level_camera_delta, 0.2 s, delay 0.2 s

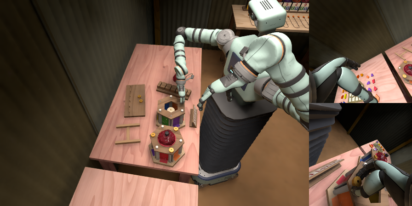R 147 966 855, -1 100 1, -6 1 -100, 27, tips 13 20 104, 20 59 105, 5 59 105. L 173 458 394, 0 100 0, 97 0 24, 81, tips 13 10 103, 18 -89 104, 3 -90 105. Base. Camera 1987, -3 76 66, 100 3 0

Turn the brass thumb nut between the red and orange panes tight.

R499499499499484499493t500500500i500496500m500492500 L500500500500500500500 B500500500
